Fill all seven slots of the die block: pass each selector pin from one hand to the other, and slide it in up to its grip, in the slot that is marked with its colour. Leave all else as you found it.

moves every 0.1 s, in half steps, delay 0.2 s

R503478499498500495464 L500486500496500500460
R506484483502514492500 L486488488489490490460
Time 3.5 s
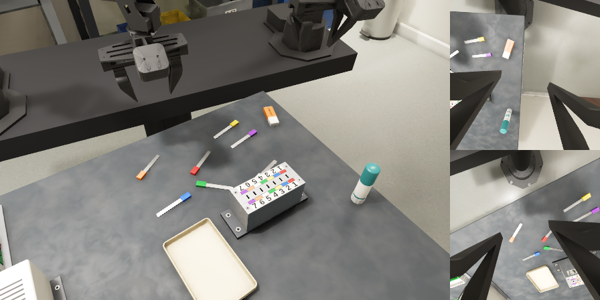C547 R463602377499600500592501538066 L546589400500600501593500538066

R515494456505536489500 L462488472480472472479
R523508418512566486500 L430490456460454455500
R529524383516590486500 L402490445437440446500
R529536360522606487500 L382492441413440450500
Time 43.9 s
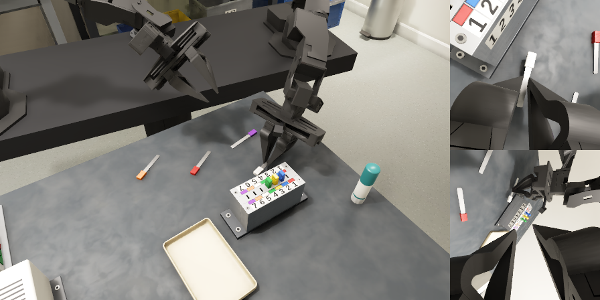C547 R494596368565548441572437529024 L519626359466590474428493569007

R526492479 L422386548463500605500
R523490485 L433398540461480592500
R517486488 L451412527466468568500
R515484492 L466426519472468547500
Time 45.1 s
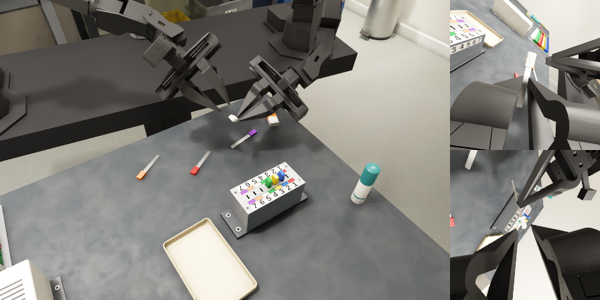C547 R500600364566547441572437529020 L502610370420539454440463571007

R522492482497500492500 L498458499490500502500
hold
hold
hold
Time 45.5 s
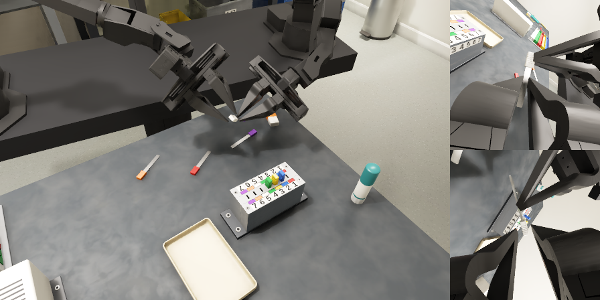C547 R503602361566546440571436529020 L502610370420539454440463571007

R506480496498500495480
hold
hold
R505480498
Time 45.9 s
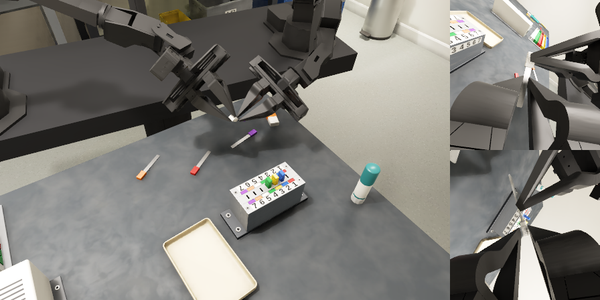C547 R503602361566545440570435529006 L502610370420539454440463571007

L498458499490500502517
hold
hold
hold
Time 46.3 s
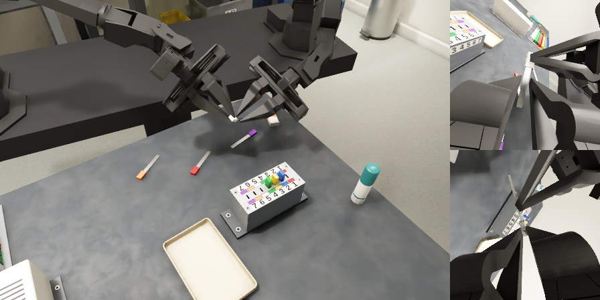C547 R503602361566545440570435529006 L502610370420539454440464572024

L501456503
L521452517
R507478495495500497500 L545442531490506497500
R510470476474498507500 L560422541471526481500
R515460452448500519500 L562404542453548461500
R523450422419502533500 L548398542436568439500
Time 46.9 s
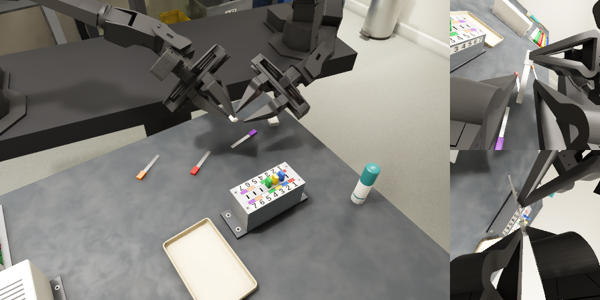C547 R503602361566545440570436530006 L505609373420540455441465573024

R530442403401506542500 L532396538428578424500
R533442398398510543500 L525396535426582412500
R534448401410512538500 L523396534426578407500
R535466408434512525500 L520396528430568412500
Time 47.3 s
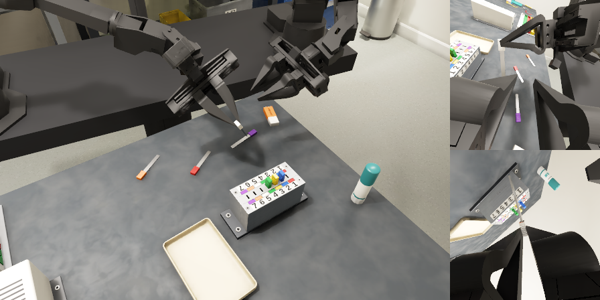C547 R507598350559529425580467551006 L513600379422554470466502594024

R534482414457508514500 L518398522436556421500
R529490429477506506500 L513410513448540438500
R522490446 L510422507459526457500
R516484468 L505438503470516476500
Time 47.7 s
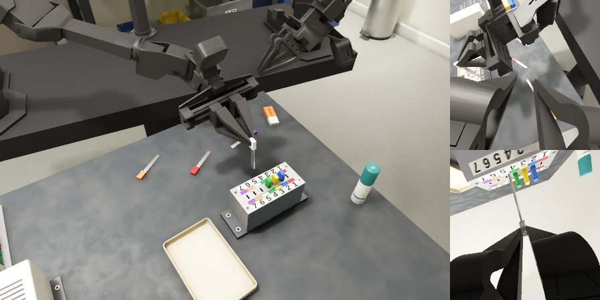C547 R512596337552511416585499553006 L516591383443578475510537592024

hold
L500452500484504496500
hold
hold
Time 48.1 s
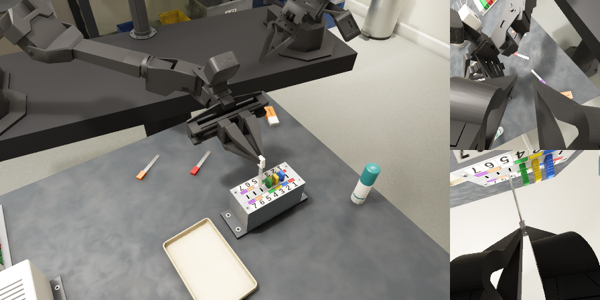C547 R514598332551509415586502551006 L517588384452583472525543587024

R499486502497500496500
R498496504495500497500
R497500505
R500500504
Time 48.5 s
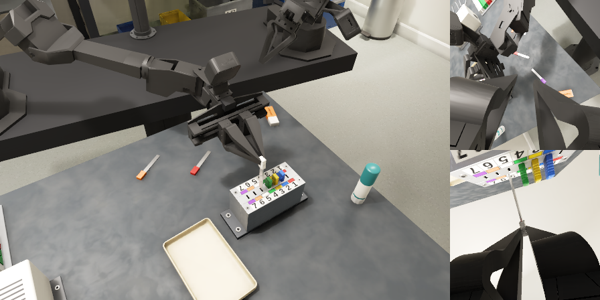C547 R514598332551508415586501552006 L517588384453584472525544586024

R504492506
R506482510499500497500
R501458512499500493500
R496438512499500488500
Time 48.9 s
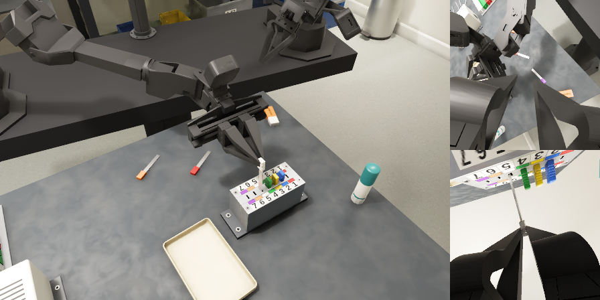C547 R514599332551507414586502551006 L517588384453584471525544586024

R499460506503500495500
R505486498508498502500
R508496493513498504500
R510502489515498505500
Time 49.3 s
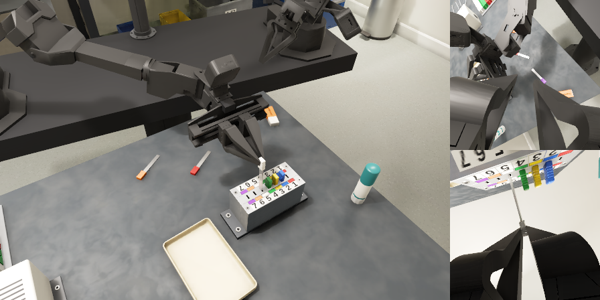C547 R514599332551509414586502551006 L517588384453584471525544586024

hold
hold
R504488497
hold
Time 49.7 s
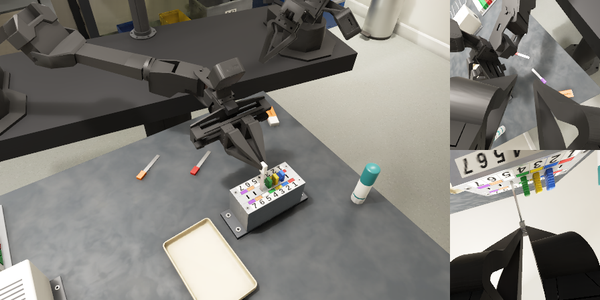C547 R515602331551517415586502552006 L517588384453584471525544586024

R503480499
R502494501499500497500
R498510504500502500500
R500524504502502501500
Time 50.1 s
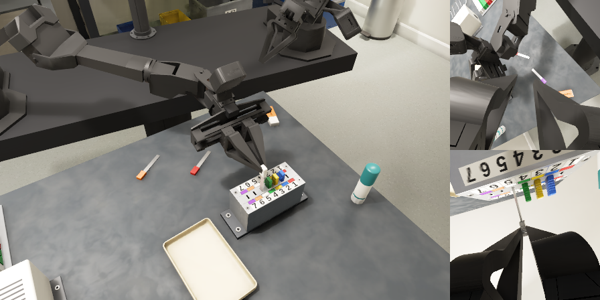C547 R515603331551517416586502552006 L517588384453583471525544586024

R502532505502500501500
R503534504
R501540503
R501542503
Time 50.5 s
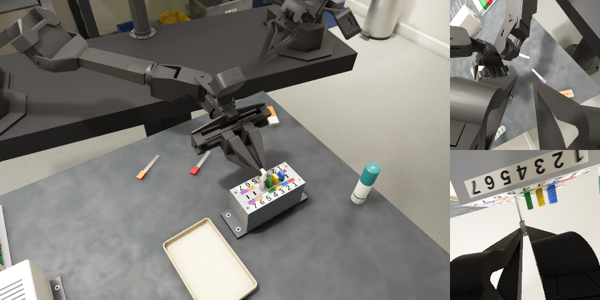C547 R515607331550518415586502551006 L517588384453583471525544586024

R499544502
R500548500502500501500
R502550501
R502550501504500500500
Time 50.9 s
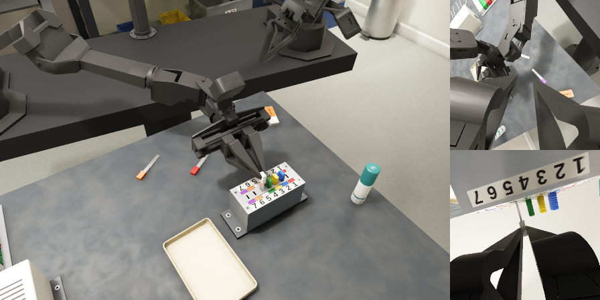C547 R515608331550516415586501551006 L517588384453583471525544586024

R502540501504500500500
R502530501
R502522501504500500500
hold
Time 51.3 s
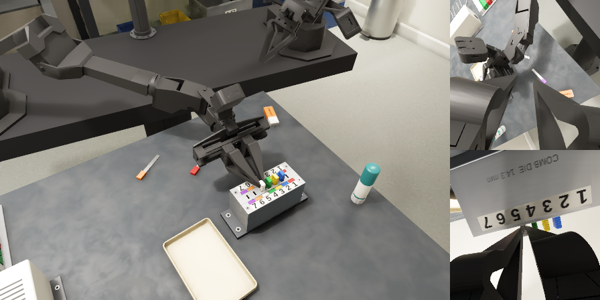C547 R515613331550517415586501551006 L517588384453583471525544586024

hold
R500488500502500496500
R498460499499500493510
R498454499497500492506
R500450500
hold
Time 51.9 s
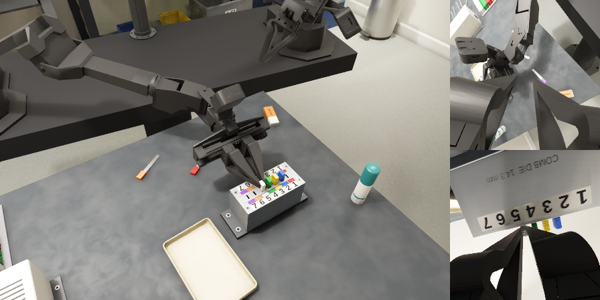C547 R515613331550517415586501551016 L517588384453583471525544586024

R500440504
R487422525496500489500
R472402547500502487518
R444400564513516482500
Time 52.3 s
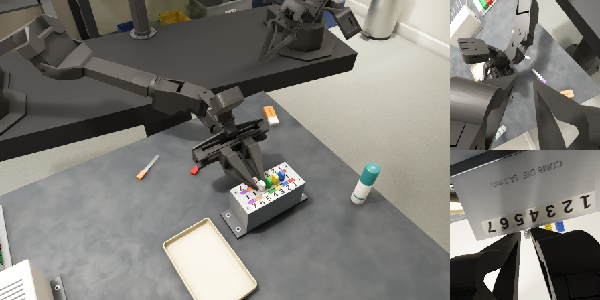C547 R515614331550517415586502551012 L517588384453583471525544586024

R420404567530534479500 L495462497487502498500
R387416560560556478500 L482474482479512483500
R363436555587572483500 L462484463469524464500
R344460552608576494500 L438492445452540445500
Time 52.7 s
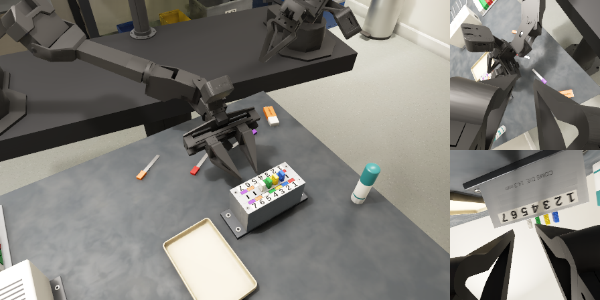C547 R506612339542524412591495542030 L517588384454584471526544586024

R335480554624572502500 L420500431439552429500
R333494557633564502500 L407496427428562424500
R340498556638556497500 L402490429424566424500
R359500555627546487500 L405486435428564433500
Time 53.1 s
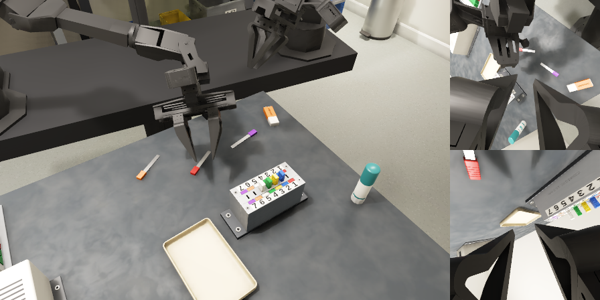C547 R480616348503577436599488491030 L508589375475586456561549562024

R386506550608538480500 L416482445438558445500
R423522538573528483500 L434480458453546459500
R461534525541518489500 L453480470467534472500
R487522513 L471480481479520485500
